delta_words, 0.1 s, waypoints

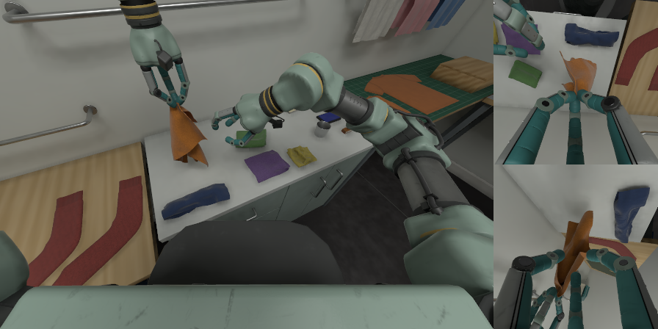R -60 304 364, -70 66 25, -32 2 -95, 40, tips 0 -28 147, 24 14 147, -24 14 147. L -182 229 390, 2 100 0, -49 1 -87, 0, tips 0 11 148, 6 -4 147, -5 -4 148. Base. Head 0 52. Camera 972, 0 79 62, 100 0 0

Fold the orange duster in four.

R left 14 up 8 near 8 tipaway 1 cw 2 tipleft 5 close 1t500500500i500500500m500500500 L left 3 up 1 away 1 ccw 4 open 16t500479488i478514484m522515483 B500500500 E499500
